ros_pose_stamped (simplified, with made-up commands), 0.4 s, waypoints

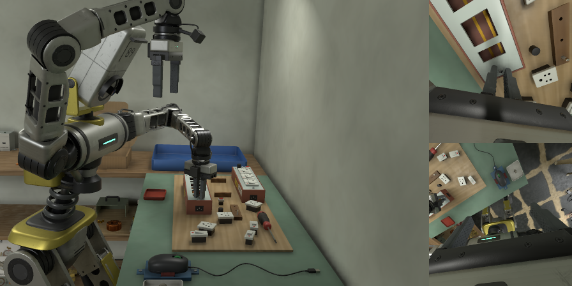R 323 -110 1291, 0 0 -100, 0 -100 0, 110. L 319 293 881, 0 0 -100, 95 -32 0, 14. Base. Camera 660 -1086 1390, -20 95 -22, 97 22 5
right_pose: {position: {x: 0.3233, y: -0.1102, z: 1.2914}, orientation: {x: -1.000, y: 0.000, z: 0.000, w: 0.000}}
right_gripper: {position: 0.1100}
left_pose: {position: {x: 0.3186, y: 0.2928, z: 0.8812}, orientation: {x: 0.812, y: 0.584, z: -0.001, w: 0.001}}
left_gripper: {position: 0.0140}
base: {forward: 0.0000, left: 0.0000, turn_left: 0.000}

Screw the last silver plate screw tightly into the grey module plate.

right_pose: {position: {x: 0.3232, y: -0.1101, z: 1.2914}, orientation: {x: -1.000, y: 0.000, z: 0.000, w: 0.000}}
left_pose: {position: {x: 0.3186, y: 0.2928, z: 0.8812}, orientation: {x: 0.451, y: 0.893, z: -0.001, w: 0.001}}
